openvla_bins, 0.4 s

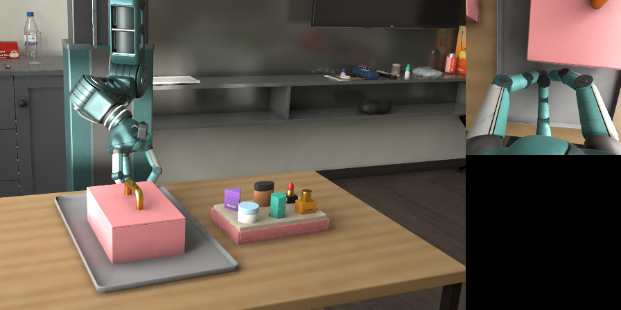R -204 83 1334, 16 98 -7, -99 16 2, 18, tips 0 -17 152, 17 10 152, -14 8 152. Base. Camera 514, 5 -96 -29

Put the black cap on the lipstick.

129 117 125 128 128 128 6 128 125 130 131 130 130 125 130 131 128 128 128
